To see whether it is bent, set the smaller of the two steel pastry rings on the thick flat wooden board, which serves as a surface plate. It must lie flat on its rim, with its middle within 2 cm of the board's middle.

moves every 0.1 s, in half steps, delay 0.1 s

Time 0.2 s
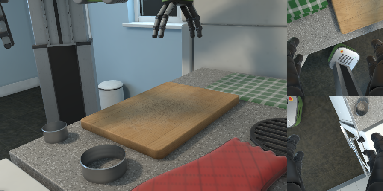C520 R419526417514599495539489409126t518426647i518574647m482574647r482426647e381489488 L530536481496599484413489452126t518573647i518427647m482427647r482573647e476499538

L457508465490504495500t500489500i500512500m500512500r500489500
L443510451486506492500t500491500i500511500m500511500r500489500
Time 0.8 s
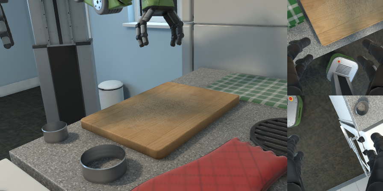C520 R419526417514599495539489409126t518426647i518574647m482574647r482426647e381489488 L513539465502596471409489459092t518556647i518448647m482448647r482552647e468509539

L419514430477508492500i500500499m500500499r500500499
L418514431477510492500t500495500i500516499m500516499r500484499
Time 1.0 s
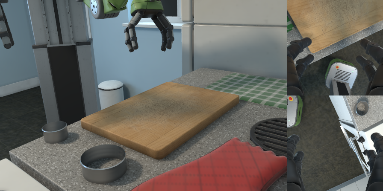C520 R419526417514599495539489409126t518426647i518574647m482574647r482426647e381489488 L505541458504593464408489462087t518552647i518449647m482449647r482551647e465513540

L419512429477510492500t500501500i500502500m500502500r500498500
L419514429477508490500t500499499i500502500m500502500r500498500
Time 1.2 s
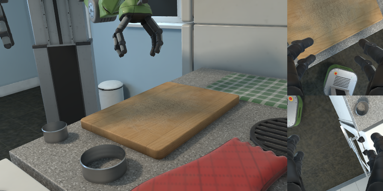C520 R419526417514599495539489409126t518426647i518574647m482574647r482426647e381489488 L497542450506590457406490466077t518549647i518456646m482456646r482544646e462516540

L419514429477508490500t500498499i500495500m500495500r500505500
L419516430479510491500t500498500
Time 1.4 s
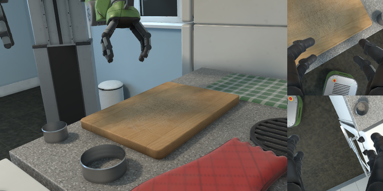C520 R419526417514599495539489409126t518426647i518574647m482574647r482426647e381489488 L489544443508587450405491469079t518550646i518455647m482455647r482546647e460519540

L421516430479510491500
L422518427477508490500
